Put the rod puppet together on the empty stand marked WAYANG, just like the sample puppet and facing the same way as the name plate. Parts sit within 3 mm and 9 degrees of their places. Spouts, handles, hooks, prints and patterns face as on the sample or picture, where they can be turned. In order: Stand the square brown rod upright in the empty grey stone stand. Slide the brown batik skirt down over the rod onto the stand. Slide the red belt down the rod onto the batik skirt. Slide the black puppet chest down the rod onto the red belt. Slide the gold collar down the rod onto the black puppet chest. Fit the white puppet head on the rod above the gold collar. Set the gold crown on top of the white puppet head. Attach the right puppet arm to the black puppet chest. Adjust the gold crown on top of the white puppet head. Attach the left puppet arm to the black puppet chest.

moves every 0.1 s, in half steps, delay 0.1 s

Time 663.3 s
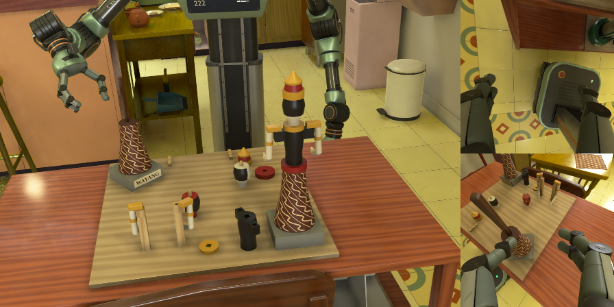C528 R400620569546571447426497433067t500458645i512542647m488541647e373610673 L574747669484595473402481493126t500575645i512426647m488426647e578622722

R493448411504536507500
R499464414504538507500
R507486423501538506500
R514502438501536506500
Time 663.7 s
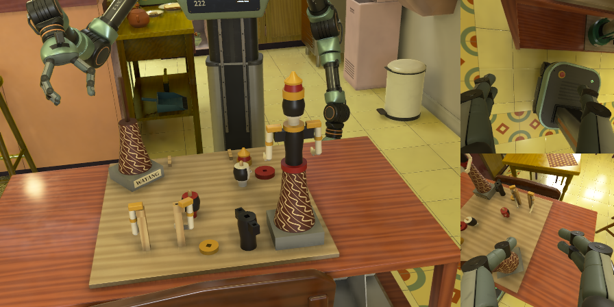C528 R397609551529574440412496453067t500458645i512542647m488541647e387611651 L574747669484595473402481493126t500575645i512426647m488426647e578622722

R515512458500528504500
R512512474499520503500
R505508490
hold
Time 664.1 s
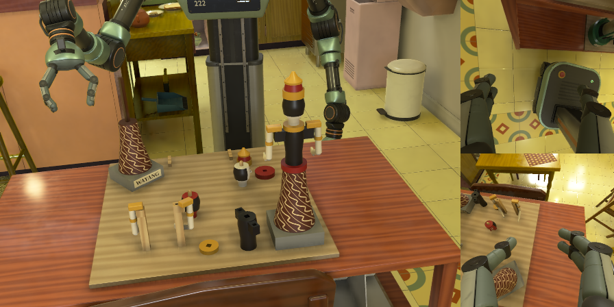C528 R399611540515576436404494471067t500458645i512542647m488541647e399612642 L574747669484595473402481493126t500575645i512426647m488426647e578621722

R499500503498500501500
hold
hold
B494503506
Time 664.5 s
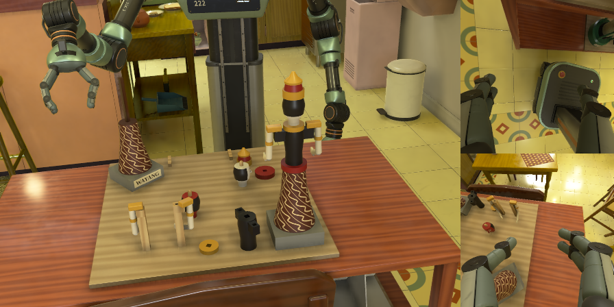C528 R399612540513575435404493472067t500458645i512542647m488541647e400613642 L574747669484595473402481493126t500575645i512426647m488426647e578621722

B484508517
B471515530
B459520541
B450524550
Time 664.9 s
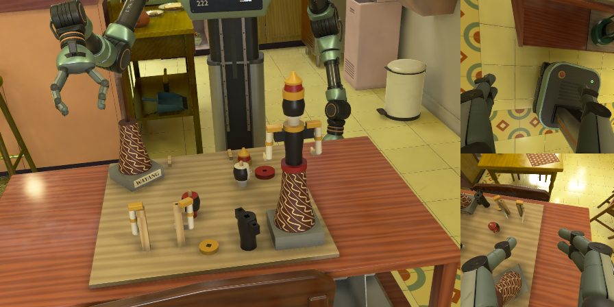C528 R405613539516575436405494469067t500458645i512542647m488541647e406613644 L577747674485595473402482490126t500575645i512426647m488426647e580621731

B444526556
R499498503 B440528561
B440528562
B440527561
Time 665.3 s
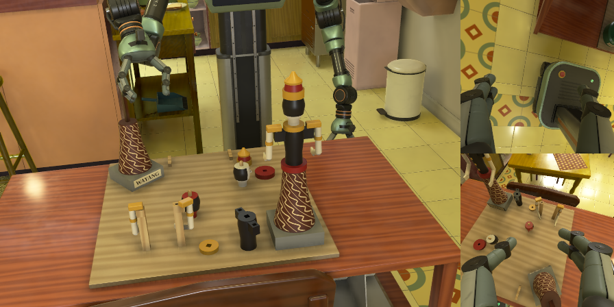C528 R443611551524575439411493456067t500458645i512542647m488541647e428613653 L592747708489595470405481476126t500575645i512426647m488426647e587621765

B446525556
B451523550
B461519540
B471514530
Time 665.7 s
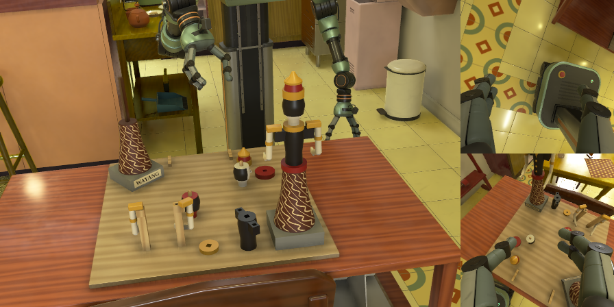C528 R482611567534575444419493442067t500458645i512542647m488541647e450613665 L603747748494595469410481461126t500575645i512426647m488426647e588621802

B484508518
hold
hold
hold
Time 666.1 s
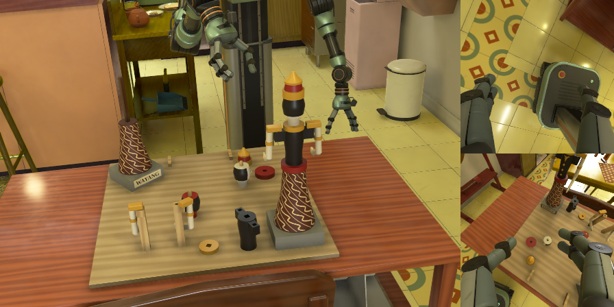C528 R498611577538575446424493436067t500458645i512542647m488541647e457613670 L605747766496595468413481454126t500575645i512426647m488426647e587621815

hold
hold
hold
hold
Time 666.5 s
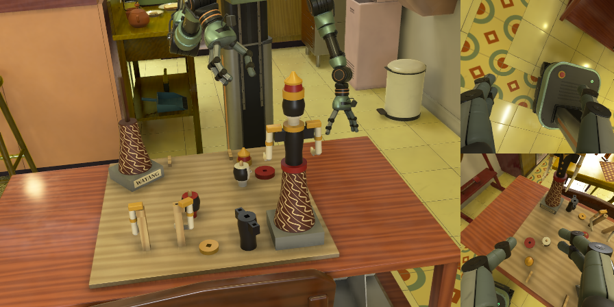C528 R498612575539575447424493436067t500458645i512542647m488541647e457613670 L605747765496595469413481454126t500575645i512426647m488426647e587622814

hold
hold
hold
R506506499500506500500
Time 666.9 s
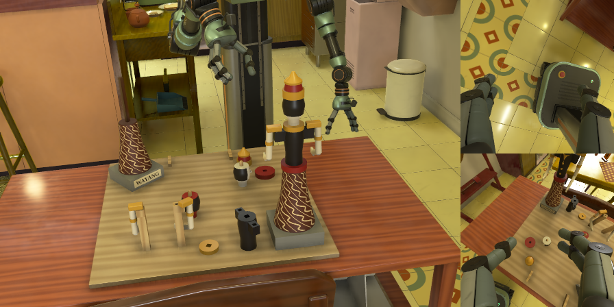C528 R498612576539575446424493436067t500458645i512542647m488541647e457613670 L605747765496595469413481454126t500575645i512426647m488426647e587622815

R514518496498514501500
R524540493497522499500
R533560492496530500500
R536582497496534500500
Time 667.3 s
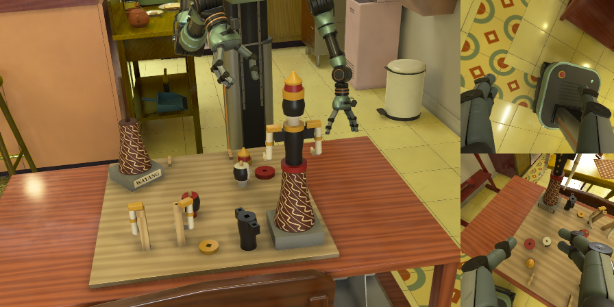C528 R500614575535575444420493440067t500458645i512542647m488541647e461615672 L605747765496595469413481454126t500575645i512426647m488426647e587621815

R535594504493534500500
R531598509493532500500
R526600512493530500500
R523604512493528500500
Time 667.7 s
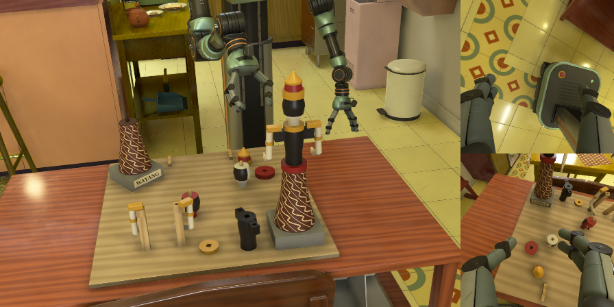C528 R507634574519572434407491463067t500458645i512542647m488541647e474624682 L605747765496595469413481454126t500575645i512426647m488426647e587622815

R520608509493526500500
R515604502494524501500
R512600497496524500500
R509582492496520500500
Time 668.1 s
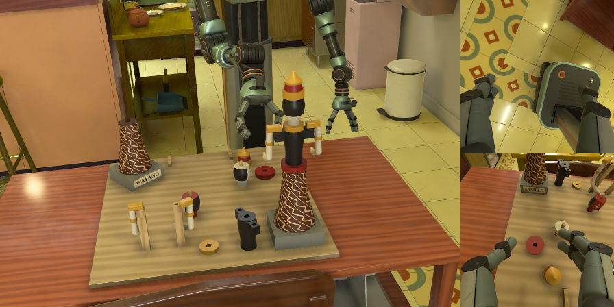C528 R511657575506569428402490482067t500458645i512542647m488541647e482628691 L605747765496595469413481454126t500575645i512426647m488426647e587622815

R505566490498514501500
R501538490498508501500
R499518494
R499504498500502500500
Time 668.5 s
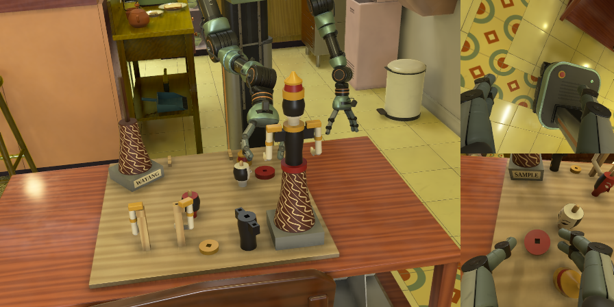C528 R513671573497568427401489493067t500458645i512542647m488541647e486626690 L605747765496595469413481454126t500575645i512426647m488426647e587622815

hold
hold
hold
hold
hold
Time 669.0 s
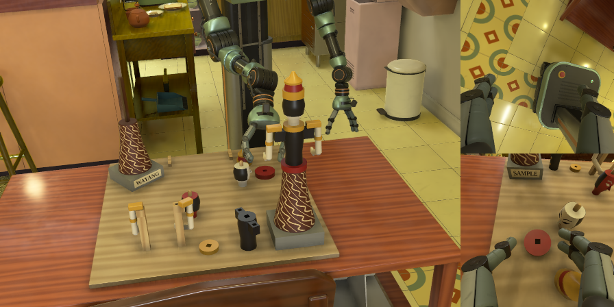C528 R513672572497568427401489494067t500458645i512542647m488541647e486625689 L605747765496595469413481454126t500575645i512426647m488426647e587622815

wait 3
R497498502
hold
hold
R498498501
hold
Rt500499500m500501500
R498504497500496500500
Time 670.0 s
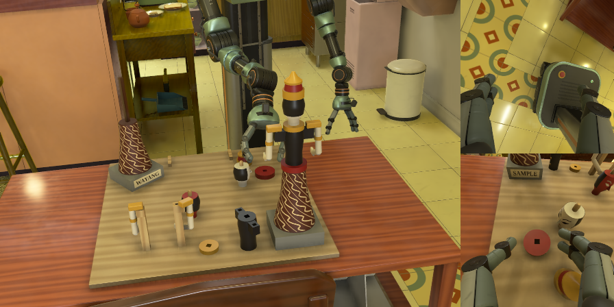C528 R512672572497568427401489494067t500458645i512542647m488541647e486625689 L605747765496595469413481454126t500575645i512426647m488426647e587622815

R496512493500492500500
R497520490500492500500
R495524489500492500500
R498524489
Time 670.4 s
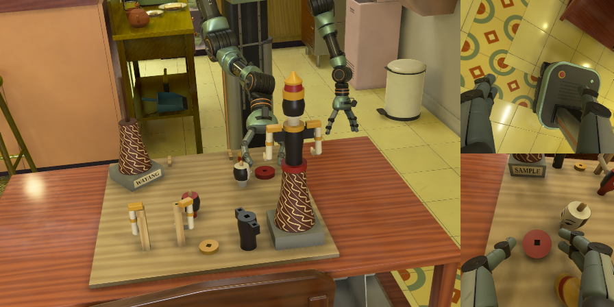C528 R512675571500568427401489489068t500457645i512542647m488542647e485625688 L605747765496595469413481454126t500575645i512426647m488426647e587622815

R498522492500496500500
hold
hold
hold
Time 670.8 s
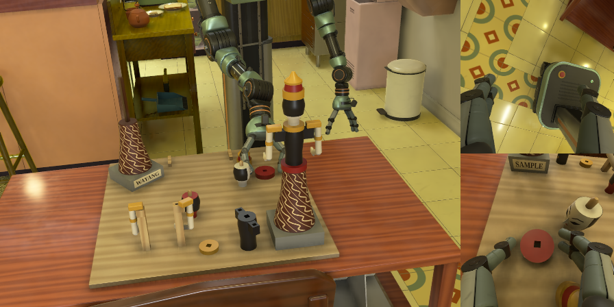C528 R512679569502568427402489487068t500457645i512542647m488542647e484623685 L605747765496595469413481454126t500575645i512426647m488426647e587622815

hold
Rt500504500i500496500m500496500
R500500500t500512500i500488500m500488500
Rt500512500m500488500
Rt500504500i500498500m500497500
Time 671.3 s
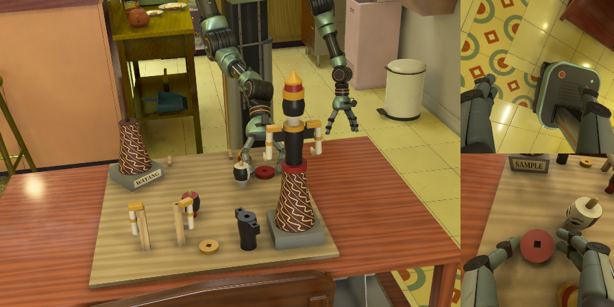C528 R512679569502568427402489487061t500461646i512538647m488539647e484623685 L605747765496595469413481454126t500575645i512426647m488426647e587621815

Rt500505499i500497499m500496499
Rt500511497i500493498m500491498
R499500503t500516496i500488497m500486497
R499502503
R498504501t500515497i500492499m500482497
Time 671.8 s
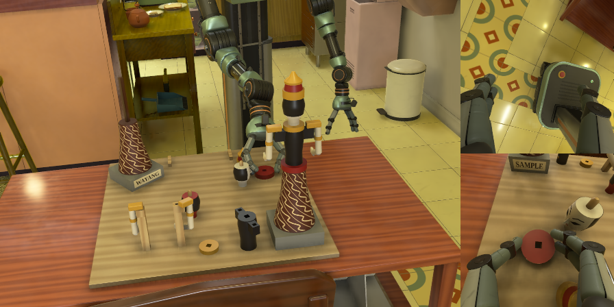C528 R512679569502568427402489487046t500468645i512527645m488535647e484623685 L605747765496595469413481454126t500575645i512426647m488426647e587622815

R497504502m500481497
R497504502t500515497i500496500m500480497
Rm500480496
hold
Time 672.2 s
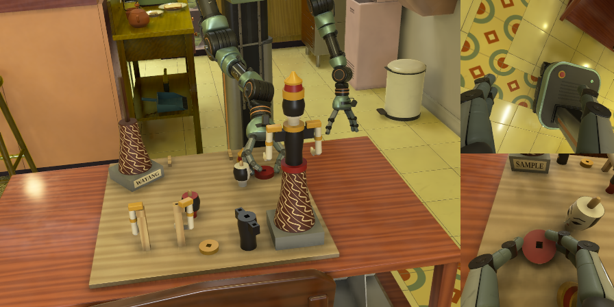C528 R512679569502568427402488487041t500470645i512520644m488536647e484623685 L605747765496595469413481454126t500575645i512426647m488426647e587622815

hold
R497488502
R495470503
R486446504499494498500
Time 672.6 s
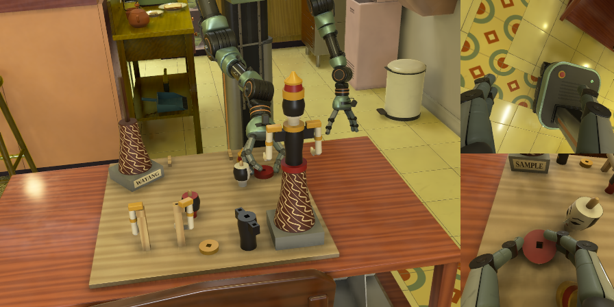C528 R512678569501568427402488487040t500470645i512518644m488536647e484623685 L605747765496595469413481454126t500575645i512426647m488426647e587622815

R475432508499488498500
R454420514497482499500t500513497
R438414517497480499500
R426416517500480500500
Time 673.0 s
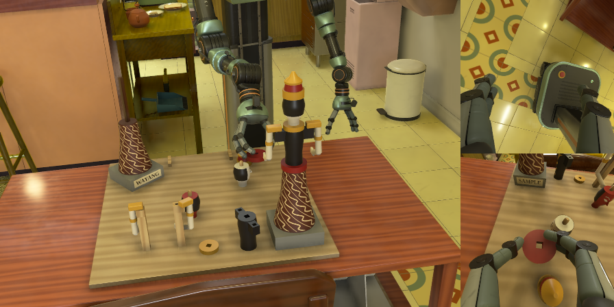C528 R506664571509568427403489478040t500470645i512518644m488536647e478627689 L605747765496595469413481454126t500575645i512426647m488426647e587621815

R421418516500480500500
R417424513500482500500
R417424513499482498500
R417426510499482498500
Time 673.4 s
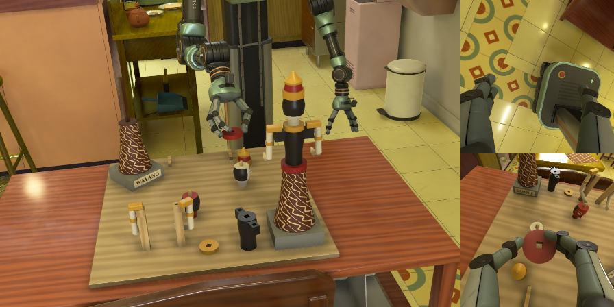C528 R490648574518567429407489465040t500470645i512518644m488536647e460629690 L605747765496595469413481454126t500575645i512426647m488426647e587622815

R415426510500480500500
R415428507500482500500
R416426504500482500500
R413426504500480500500
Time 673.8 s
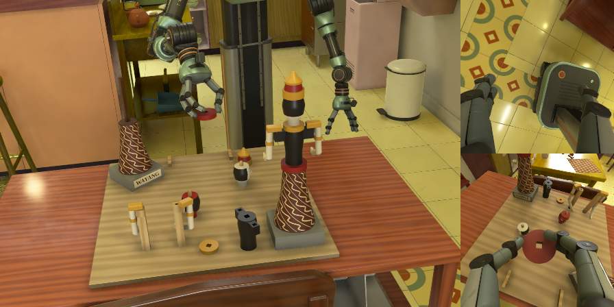C528 R473633576528567431412489453040t500470645i512518644m488536647e437621688 L605747765496595469413481454126t500575645i512426647m488426647e587622815

R415426503500480500500
R414426501500480500500
R415426498500478500500
R416428497500478500500
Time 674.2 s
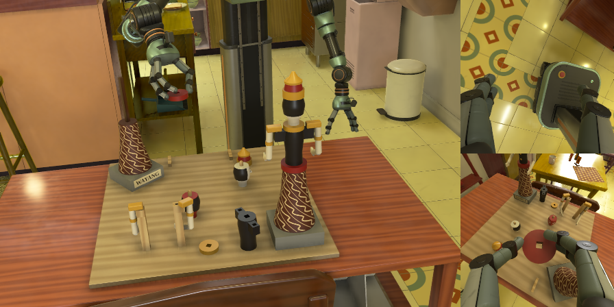C528 R456619576537567436420488441040t500470645i512518644m488536647e416605686 L605747765496595469413481454126t500575645i512426647m488426647e587622815

R416428497502478499500
R421432497502478499500
R432442497500480500500
R452458499498484501500
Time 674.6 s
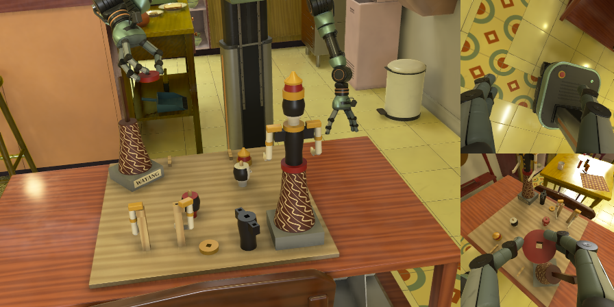C528 R439605575547568443430489429040t500470645i512518644m488536647e407591684 L605747765496595469413481454126t500575645i512426647m488426647e587622815

R471472502500490500500
R488488503
hold
hold
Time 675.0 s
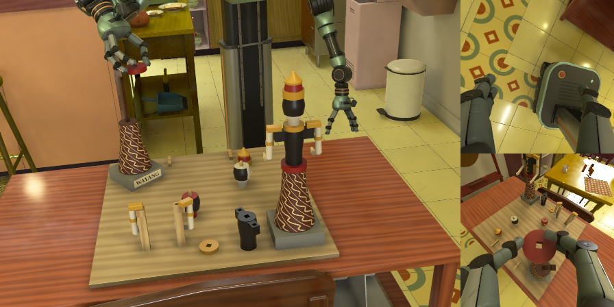C528 R433600575550568446435489425040t500470645i512518644m488536647e407587681 L605747765496595469413481454126t500575645i512426647m488426647e587622815

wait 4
R504496502
R505496504498498501500
hold
hold
